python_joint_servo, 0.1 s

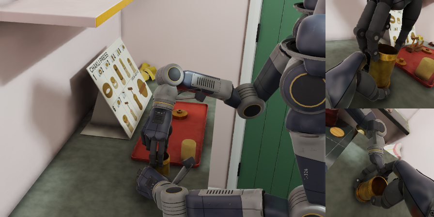R joints 4 34 -39 83 52 -86 -52, 430 55 908, 0 0 -100, -6 100 0, 50, tips 14 13 124, 24 77 125, 6 79 125, -10 41 57, -22 42 51. L joints -4 -7 10 84 75 -56 -38, 429 50 826, 1 -79 -61, -96 17 -23, 58, tips 14 -11 124, 22 -83 126, 4 -84 125, -12 -83 121, -28 -80 109. Torso joints 638. Base. Camera 121 926 1511, 30 -85 -44, -94 -35 3
right.servo_j([0.063, 0.592, -0.677, 1.440, 0.901, -1.509, -0.901])
right.gripper.move(0.050)
right.move_thumb(0.014, 0.013, 0.124)
right.move_index(0.024, 0.077, 0.125)
right.move_middle(0.006, 0.079, 0.125)
right.move_ring(-0.010, 0.041, 0.057)
right.move_little(-0.022, 0.042, 0.051)
left.servo_j([-0.063, -0.115, 0.168, 1.464, 1.306, -0.970, -0.661])
left.gripper.move(0.058)
left.move_thumb(0.014, -0.011, 0.124)
left.move_index(0.022, -0.083, 0.126)
left.move_middle(0.004, -0.084, 0.125)
left.move_ring(-0.012, -0.083, 0.121)
left.move_little(-0.028, -0.080, 0.109)
torso.move(0.638)
base.move(0.000, 0.000, 0.000)

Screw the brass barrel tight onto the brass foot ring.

right.servo_j([0.059, 0.433, -0.671, 1.642, 0.568, -1.388, -0.433])
right.gripper.move(0.035)
right.move_thumb(0.019, 0.034, 0.121)
right.move_index(0.023, 0.067, 0.124)
right.move_middle(0.005, 0.066, 0.122)
right.move_ring(-0.010, 0.043, 0.056)
right.move_little(-0.021, 0.041, 0.051)
left.servo_j([-0.063, -0.118, 0.166, 1.461, 1.313, -0.962, -0.668])
left.gripper.move(0.043)
left.move_thumb(0.014, -0.024, 0.123)
left.move_index(0.021, -0.078, 0.125)
left.move_middle(0.004, -0.081, 0.125)
left.move_ring(-0.013, -0.081, 0.121)
